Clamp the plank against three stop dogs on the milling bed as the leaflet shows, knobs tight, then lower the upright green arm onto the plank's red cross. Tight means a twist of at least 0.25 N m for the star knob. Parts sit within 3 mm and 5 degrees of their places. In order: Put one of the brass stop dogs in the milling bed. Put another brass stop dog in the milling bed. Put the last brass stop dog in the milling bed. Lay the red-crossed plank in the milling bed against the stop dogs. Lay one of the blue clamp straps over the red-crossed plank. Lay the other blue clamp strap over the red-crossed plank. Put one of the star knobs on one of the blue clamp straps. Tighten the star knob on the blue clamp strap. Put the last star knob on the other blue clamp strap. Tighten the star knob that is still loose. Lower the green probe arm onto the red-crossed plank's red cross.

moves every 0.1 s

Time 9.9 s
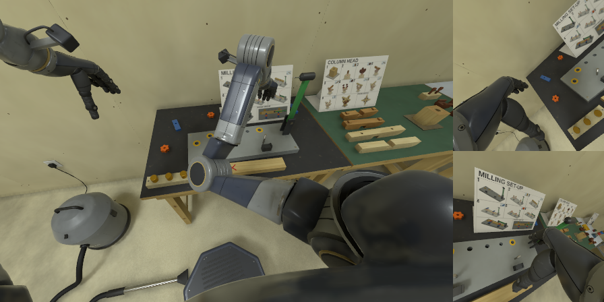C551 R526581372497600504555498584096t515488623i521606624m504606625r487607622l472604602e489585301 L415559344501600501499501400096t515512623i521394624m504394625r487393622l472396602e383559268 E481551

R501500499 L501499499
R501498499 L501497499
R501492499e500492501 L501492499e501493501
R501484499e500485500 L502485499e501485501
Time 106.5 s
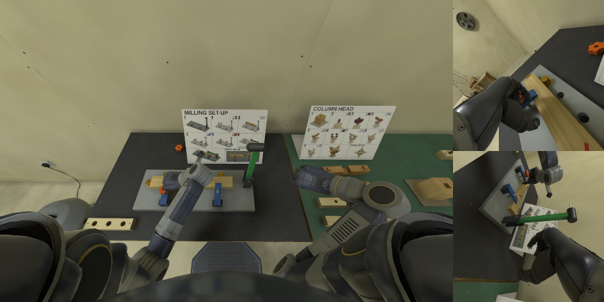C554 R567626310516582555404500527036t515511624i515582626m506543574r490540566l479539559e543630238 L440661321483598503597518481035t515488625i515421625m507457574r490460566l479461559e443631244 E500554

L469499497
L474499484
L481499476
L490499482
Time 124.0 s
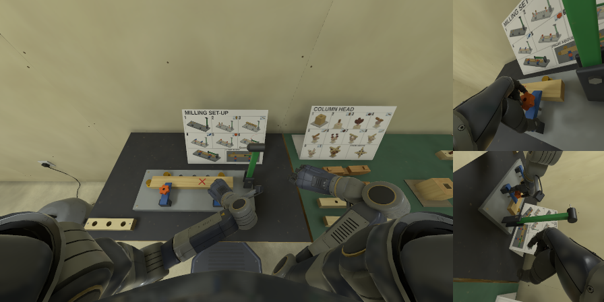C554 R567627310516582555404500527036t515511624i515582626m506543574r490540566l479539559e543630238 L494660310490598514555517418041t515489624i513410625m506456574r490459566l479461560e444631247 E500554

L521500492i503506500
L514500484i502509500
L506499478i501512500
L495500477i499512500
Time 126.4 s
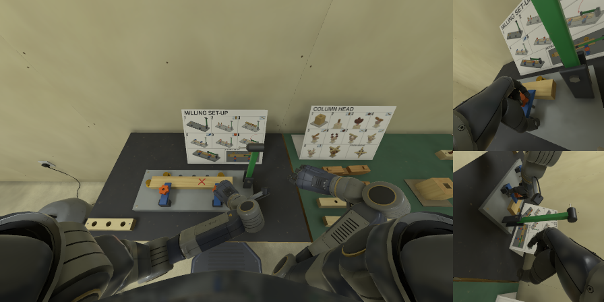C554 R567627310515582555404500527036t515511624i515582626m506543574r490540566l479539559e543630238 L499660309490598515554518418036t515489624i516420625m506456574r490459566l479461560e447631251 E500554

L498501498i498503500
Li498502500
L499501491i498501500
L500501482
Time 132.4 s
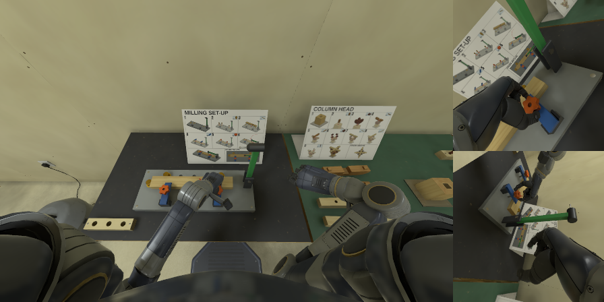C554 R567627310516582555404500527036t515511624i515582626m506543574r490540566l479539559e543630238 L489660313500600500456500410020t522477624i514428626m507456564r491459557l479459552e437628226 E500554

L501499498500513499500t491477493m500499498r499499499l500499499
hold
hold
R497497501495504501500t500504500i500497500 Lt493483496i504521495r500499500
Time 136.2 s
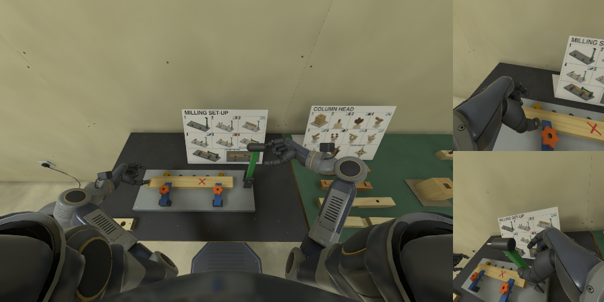C554 R535611326415553501502500600030t515515624i515578625m506543575r490540566l479539560e553631242 L413641323558577528543500410036t515489624i515418625m507457574r490460566l479461560e450631241 E500554

R482510498i500495500
R483510498t500504500i500496500
R487508499t500504500i500496500
R492504499i500496500
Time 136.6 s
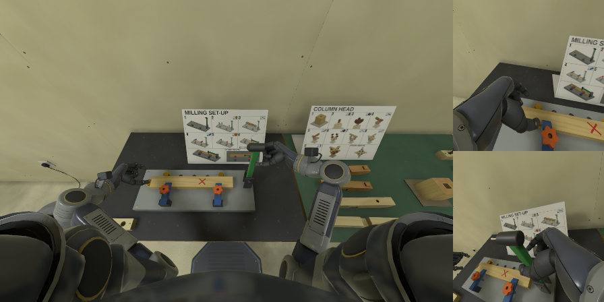C554 R527615326415553501501500600020t516522624i515571625m506543575r490540566l479539560e547631238 L413641323558577528543500410036t515489624i515418625m507457574r490460566l479461560e451631241 E500554

R497502499t500504500i500496500
Rt500504500i500496500
Ri500496500
Rt500504500i500496500
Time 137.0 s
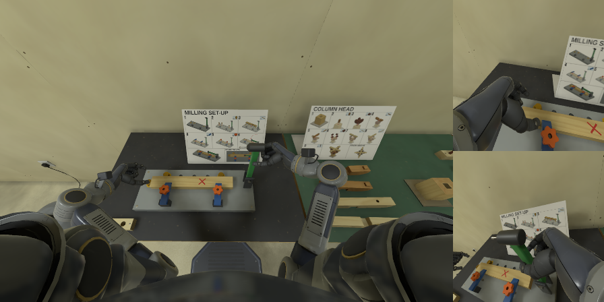C554 R526616326415553501502500600013t516527624i516567625m506543575r490540566l479539560e546631237 L413641323558577528543500410036t515489624i515418625m507457574r490460566l479461560e450631241 E500554

Rt500504500i500496500
Rt499504500i500496500
Rt499504500i500495500
Rt499504500i499500500
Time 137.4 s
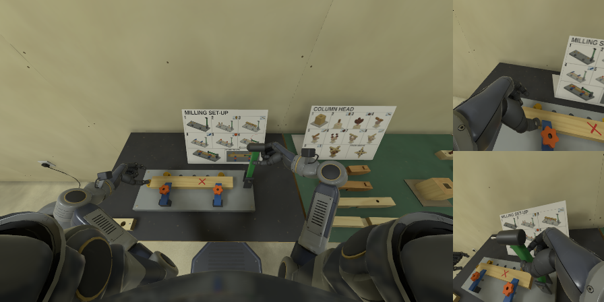C554 R526616326415553501502500600008t515530624i515564626m506543575r490540566l479539560e546631237 L413641323558577528543500410036t515489624i515418625m507457574r490460566l479461560e450631241 E500554

Rt500501500i500498500
Rt501511496i502488496m500500498r500500499l500500498
R499500499500500499500t502520492i504477491m500500497r500500497
R492499499500500497500t503527489i505471487m500500497l501500497
R484499499500500494500i505473488m500500497r500500497l501501497
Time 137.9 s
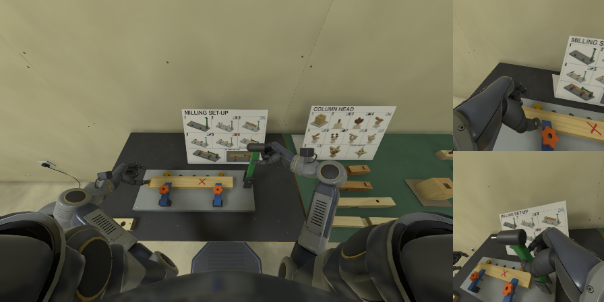C554 R525616326416555501502500600005t515533624i516561625m507543572r490540564l479539558e546631237 L413641323558577528543500410036t515489624i515418625m507457574r490460566l479461560e450631241 E500554

R472502499500500490500m500500497r500500497
R464504499500500487500m500500497r500500497l501500498
R460509499500499485500m500500497r500500497l500500498
R460513499500499484500
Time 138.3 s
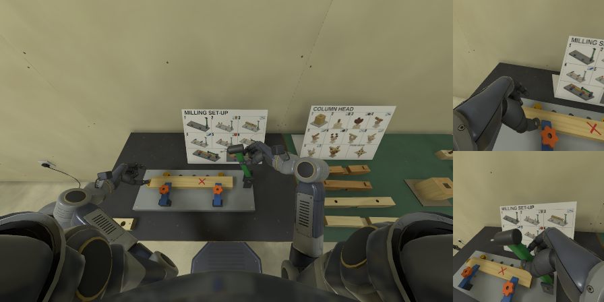C554 R512619327428569501502500600005t515533624i516561625m507544569r490540561l479540555e549631238 L413641323558577528544500410036t515489624i515418625m507457574r490460566l479461560e450631241 E500554

R462518498500500484500m500500497r500501497l500500498
R465522498500500484500
R468525498500500484500m500500497r500501498l500501498
R471528498501500484500
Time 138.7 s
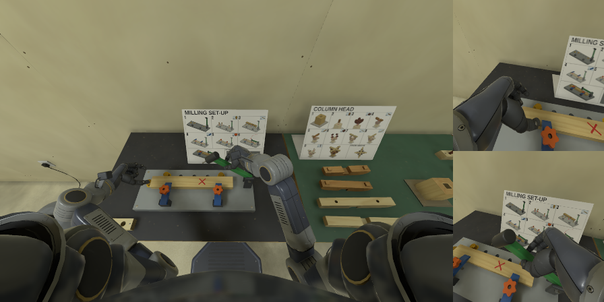C554 R498628327447585501502500600005t515533624i516561625m507544566r490541558l479540553e556631244 L413641323558577528543500410036t515489624i515418625m507457574r490460566l479461560e450631241 E500554

R475532498500500484500m500501497r500501499e512498525
R478534498500500484500e511496529
R483534498500500485500r500501499l500501499
R488532498500500487500
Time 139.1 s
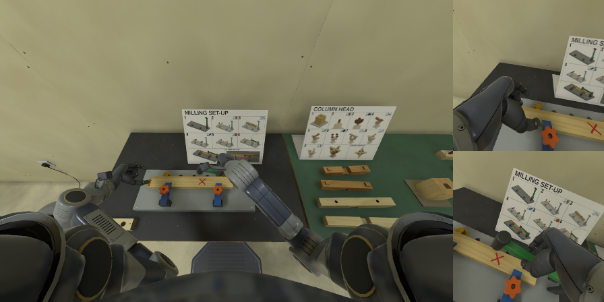C554 R489643327469595501502500600005t515533624i516561625m507545563r490541557l478541552e560630256 L413642323558577528544500410036t515489624i515418625m507457574r490460566l479461560e451631241 E500554

R493525498500500491500
R496519498500499494500r499501499
R498514498
R500511498
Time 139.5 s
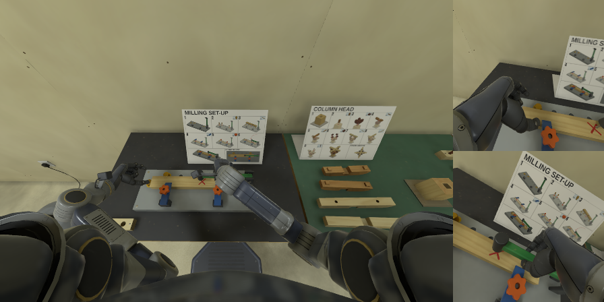C554 R488652327480598501501500600005t515533624i515561625m507545563r490542556l478542551e560629258 L413642323558577528543500410036t515489624i515418625m507457574r490460566l479461560e451631241 E500554

R500507498
hold
hold
Rt501514496i502486496
R500502498t500499500i500499500
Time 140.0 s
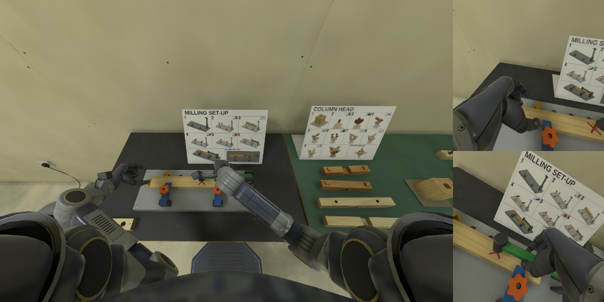C554 R488653327480598501501499600006t515532624i515562625m507545563r490542556l478542551e559629257 L413642323558577528543500410036t515489624i515418625m507457574r490460566l479461560e451631241 E500554

Rt500498500i500501500
R500501498t500497500i500502500
Rt500496500i500503500
R501497499t500492500i500507500m500500502r500499502l500499501
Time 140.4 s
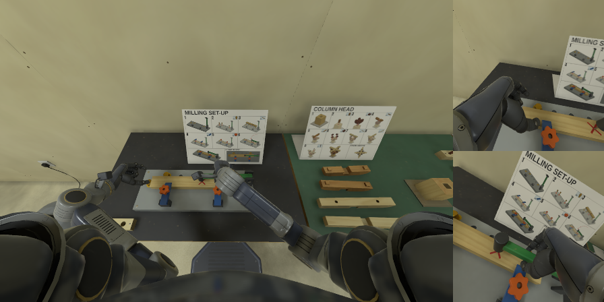C554 R487654327479598501501500600010t515529624i515565626m507545563r490542556l478542551e559629257 L413642323558577528543500410036t515489624i515418625m507457574r490460566l479461560e451631241 E500554

R501489499t500488500i500514499m500497504r500498506l500500503
R501480499500501501500i500510499m500499509r500499505l500499504
R502468500500501506500i500506500m500499507r500499503l501497504
R503457500500500512500m499501506r500500502l501498505
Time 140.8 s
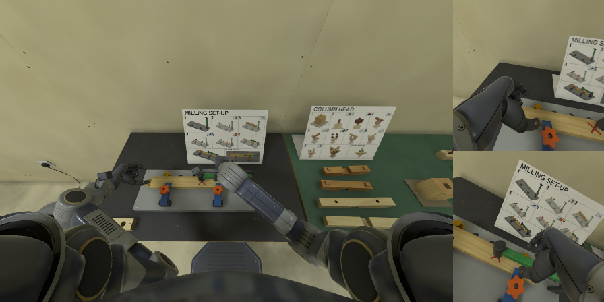C554 R488643327473596501502500600027t515518624i515577625m507543571r490541561l478539556e560629260 L413642323558577528543500410036t515489624i515418625m507457574r490460566l479461560e451631241 E500554

R504450499500500517500m499501503r500500502e505499504
R504448499500500519500i500499500m500501502r500500502
R503451499500500518500r500500502l501500502
R503460499500499517500m500500501r500500502
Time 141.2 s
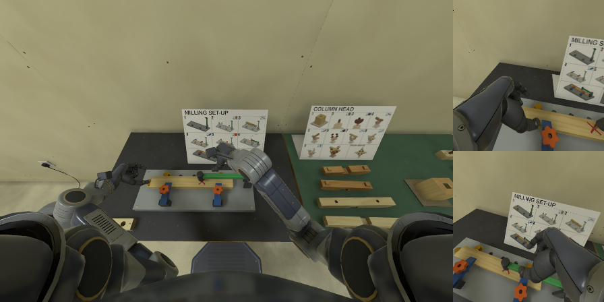C554 R488620327448585501502500600028t515517624i515576625m506544573r490541564l479539559e561628262 L413641323558577528543500410036t515489624i515418625m507457574r490460566l479461560e450631241 E500554

R502485500500499513500r500500502
R501508499500500509500r500500502
R501511498
hold
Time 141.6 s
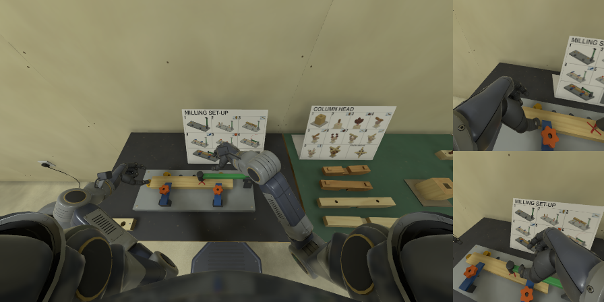C554 R488621327439579501501500600028t515517624i515576625m506544574r490541566l479539560e559630253 L413641323558577528543500410036t515489624i515418625m507457574r490460566l479461560e451631241 E500554

hold
R500501500500500501500
hold
R501500499500500500500
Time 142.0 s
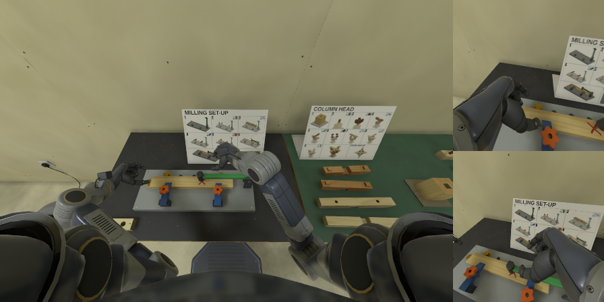C554 R488621327438579501501500600028t515517624i515576625m506544574r490541566l479539560e559630252 L413641323558577528543500410036t515489624i515418625m507457574r490460566l479461560e450631241 E500554

hold
hold
hold
hold
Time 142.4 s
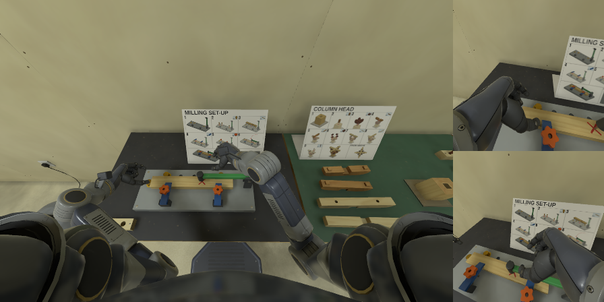C554 R488621327438579501501500600028t515517624i515576625m506544574r490541566l479539560e559630252 L413641323558577528543500410036t515489624i515418625m507457574r490460566l479461560e451631241 E500554

hold
hold
hold
hold
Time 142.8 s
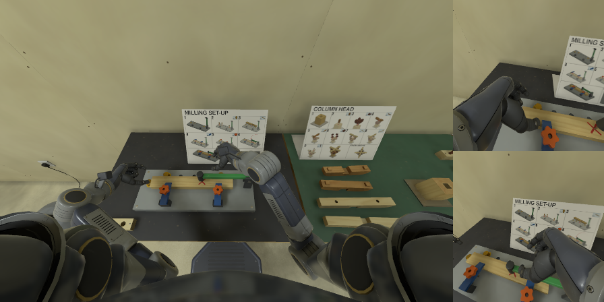C554 R488621327438579501501500600028t515517624i515576625m506544574r490541566l479539560e559630252 L413641323558577528543500410036t515489624i515418625m507457574r490460566l479461560e451631241 E500554

done
